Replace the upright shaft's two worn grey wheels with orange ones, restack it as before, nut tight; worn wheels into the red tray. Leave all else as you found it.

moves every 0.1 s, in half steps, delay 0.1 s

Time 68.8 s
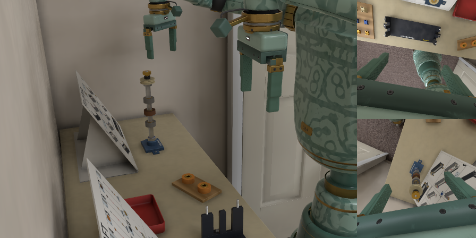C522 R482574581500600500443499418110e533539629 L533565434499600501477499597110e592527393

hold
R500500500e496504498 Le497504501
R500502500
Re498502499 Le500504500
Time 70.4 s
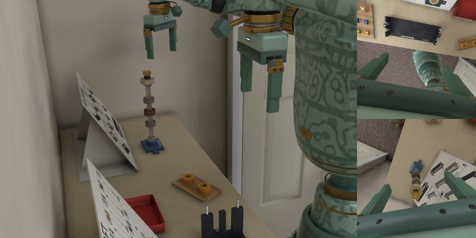C522 R482574581500600500443500418110e533540629 L533565433499600500477499597110e591529393

E417478
hold
hold
hold
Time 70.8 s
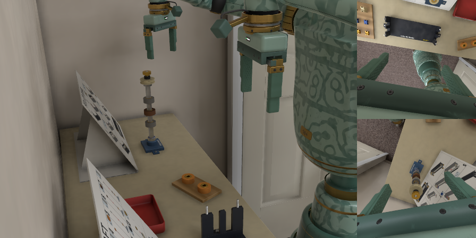C522 R482574581500600500443500418110e533540629 L533565433499600500477499597110e591529393

hold
hold
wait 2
R489504513
R476510527
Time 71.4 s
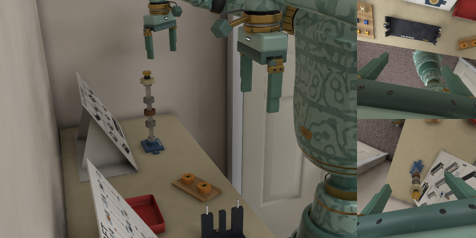C522 R482574581500600500443500418110e532540629 L533565433499600500477499597110e591529393

R460518545
R449522557502500499500
R446522562
R449524557
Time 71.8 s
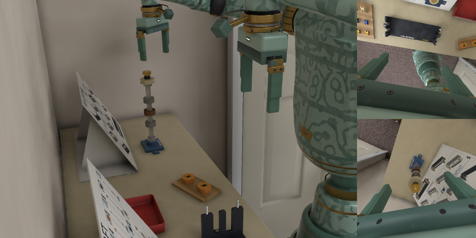C522 R472578591501600500443500418110e531543628 L533565434499600500477499597110e591529393

R463524541
R479524524
R492516510
hold
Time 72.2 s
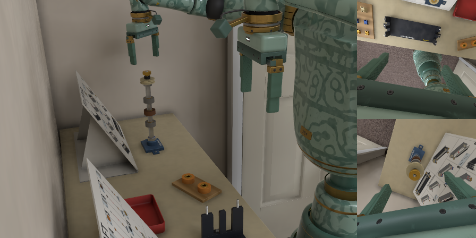C522 R466583599501600500443501418110e530546627 L533565434499600500477499597110e591529393

hold
hold
hold
R501500502500534500460
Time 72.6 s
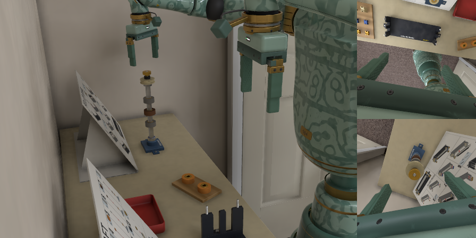C522 R466584599500600500443500418110e530546627 L533565433499600500477499597110e591529393

R501500502500566500460
R502498499501578502460
R502500499501576502472
R502508501500560500500
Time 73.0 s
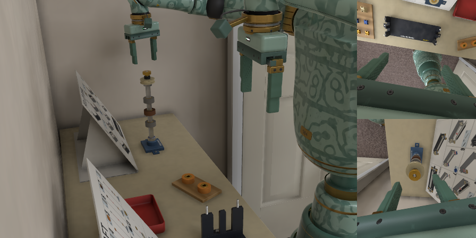C522 R466584599500600500410500456046e531544627 L533565433499600500477499597110e591529393

R503518503500542500500
R505524503500534500500
R505526503500532500500
R505526503500526500500
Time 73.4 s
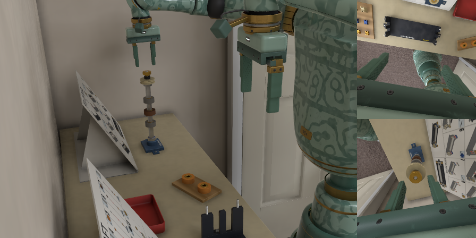C522 R466589599501600500401501486046e531545628 L533565434499600500477499597110e591529393

R503528503500518500500
R502528501500510500500
R502526499
R502516499
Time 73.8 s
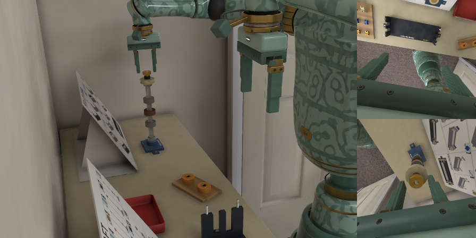C522 R466595599501600500400501493046e532547629 L533565434499600500477499597110e591529393

hold
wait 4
R501498498
hold
hold
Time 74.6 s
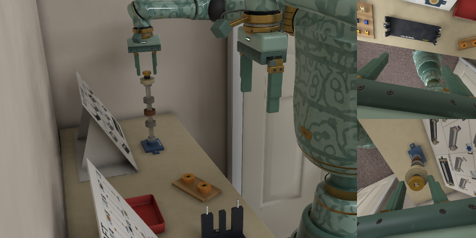C522 R467595599501600500400501493046e532547629 L533565434499600500477499597110e591529393

hold
R501500502500500500471
hold
hold
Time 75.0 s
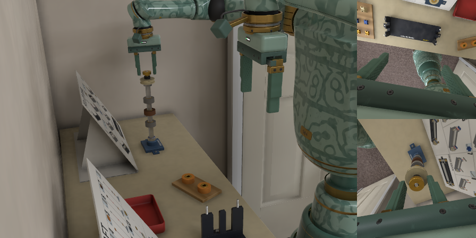C522 R466595599501600500400501493029e532547629 L533565433499600500477499597110e591529393

R502498499
R502498499500476500500
R502498499498432501500
R502498499498400501500
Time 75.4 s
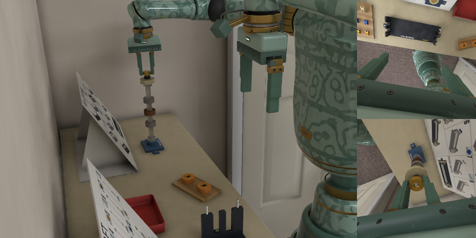C522 R466595599500600500404500472028e532548629 L533566434499600500477499597110e591529393

R502498499498388501500
R502498499498390499500
R502498499499390498500
R502498499499388498500e497522495
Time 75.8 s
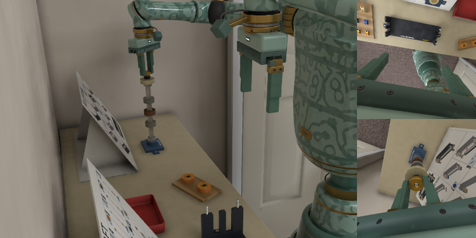C522 R466595599500600500463500407028e532551629 L533565434499600500477499597110e591529393

R502498499498390499500
R501498498498390499500
R501498498498390501500
R501498498498390501500
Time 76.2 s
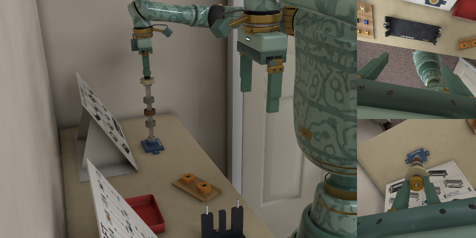C522 R466595600500600500532501405028e531556628 L533565434499600500477499597110e591529393

R501498498499388498500
R501496498499388498500
R501496498498390499500
R501496498498390499500
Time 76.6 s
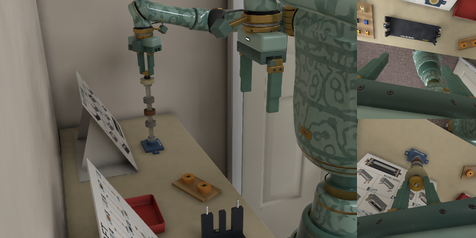C522 R466595600500600501591501458028e531559628 L533565434499600500477499597110e591529393

R501496498498390499500e495524489
R501496498498388499500
R501496498498388499500
R501496498499390498500e496508493
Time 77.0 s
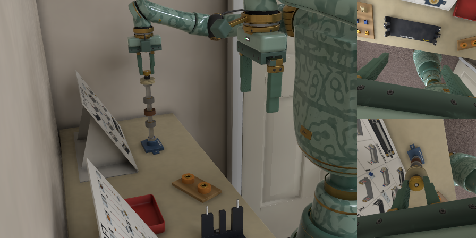C522 R466595600500600500588500547028e530564626 L533565434499600500477499597110e591529393

R501496498499390498500e499500498
R501496498499390498500
R501496498499390498500e497498497
R501496498498388499500e501494502
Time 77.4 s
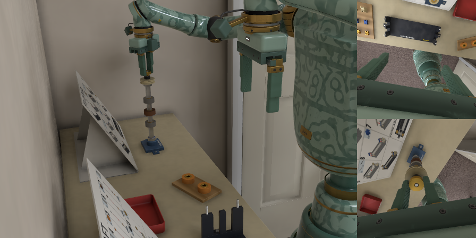C522 R466595600500600500528500596028e530564625 L533565434499600500477499597110e591529393

R501496498498390499500
R501496498498390499500e499502498
R501496498498388499500e500496500
R501496498498412501510
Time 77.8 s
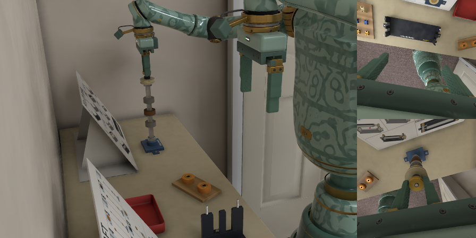C522 R467595600500600500459500591028e530564625 L533565434499600500477499597110e591529393

R501496498498456501500
hold
R500500500499500498500
R500500502500524498500
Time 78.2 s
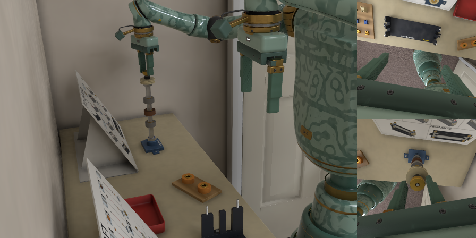C522 R466595599500600500442500581038e530565625 L533565433499600500477499597110e591529393

R501500502500564500500
R502498501502594501500
R502498499502604501500
R500500500501606502500
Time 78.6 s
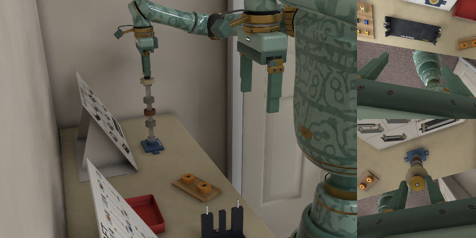C522 R467595599500600500497500600038e530561626 L533565433499600500477499597110e591529393

R500500500500606500500
R502498501500604500500
R502498501501604502500
R502500501501606502500
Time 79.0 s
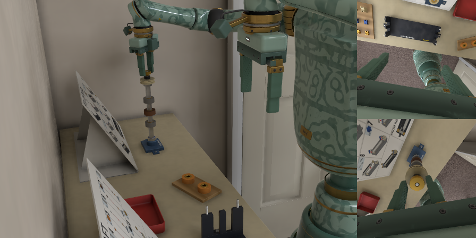C522 R467595599499600500574501567038e531557628 L533566433499600500477499597110e591529393

R500498500500606500500
R500498500500604500500
R500498500502606499500
R502500499502606499500
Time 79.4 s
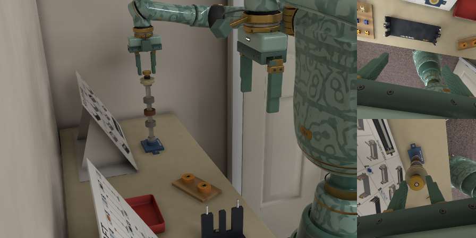C522 R466595599500600500600500505038e531554629 L533566433499600500477499597110e591529393

R502500499501604502500
R502500501501604502500
R501498502500604500500
R500498500500606500500
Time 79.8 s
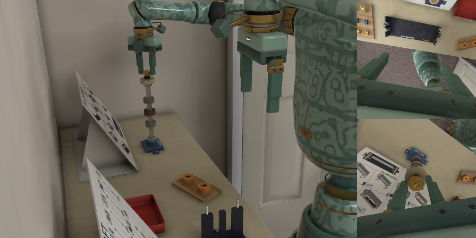C522 R466595599500600500569500428038e532551629 L533565434499600500477499597110e591529393

R500498500502606499500
R502498499502604499500
R502500499501606502500
R502500501501606502500
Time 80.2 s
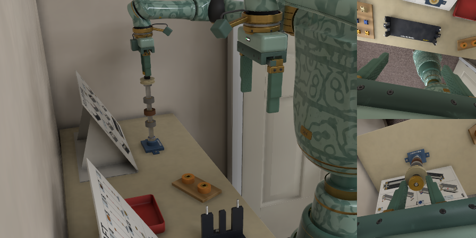C522 R466595599500600500509500400038e532548629 L533566433499600500477499597110e591529393

R502498501500606500500
R500498500500606500500
R500498500502606501500
R502500499502604501500
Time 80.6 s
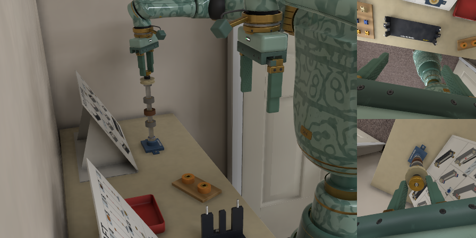C522 R466595599500600501430501429038e532545629 L533566433499600500477499597110e591529393

R502500499500604500500
R500498500500606500500e501476498
R501498502501606502500
R502498501501582502500
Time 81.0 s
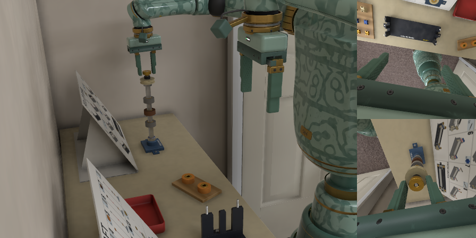C522 R466595599500600500401500489038e532541629 L533566433499600500477499597110e591529393

R502498501500542500500
hold
R500500500
hold
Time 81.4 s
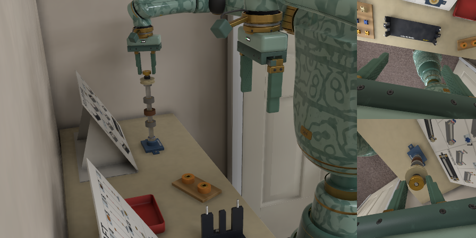C522 R466595599501600500400501507038e532540629 L533566433499600500477499597110e591529393

hold
R502498499500498500486
hold
R502500499500500500500
hold
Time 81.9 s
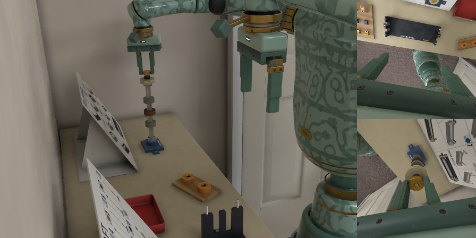C522 R466595599500600500400500507029e532540629 L533565434499600500477499597110e591529393

R502500499500492500494
R502498499500456500500
R502498499500416500500
R502498499498394499500
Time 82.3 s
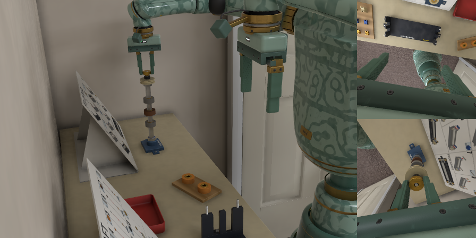C522 R466595599500600500406500466029e532542629 L533566434499600500477499597110e591529393

R502498499498390499500
R502498499499388498500
R502498499499388498500
R502498499499390498500
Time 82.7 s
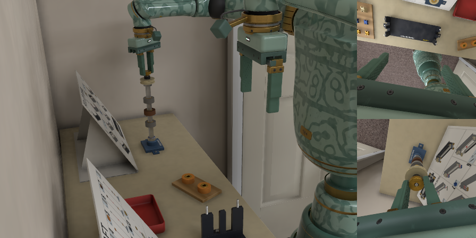C522 R466595599500600500451500413029e532545629 L533565434499600500477499597110e591529393

R502498499499390498500
R502498499500388500500
R502498499500390500500
R502498499498390499500
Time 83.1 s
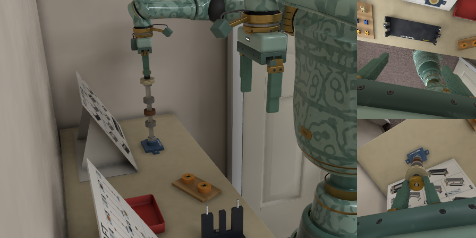C522 R466595599500600501538501408029e532549629 L533565433499600500477499597110e591529393

R502498499498390499500
R502498499499390498500
R502498499499388498500
R502498499498388499500
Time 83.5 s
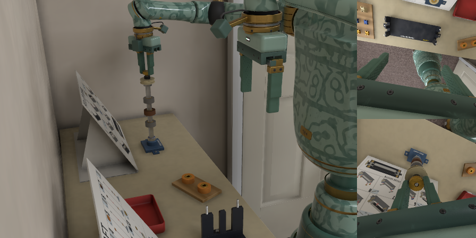C522 R466595599500600501589500455029e532552629 L533565434499600500477499597110e591529393

R502498499498390499500
R502498499498390499500
R501498498498388499500
R501498498499390498500
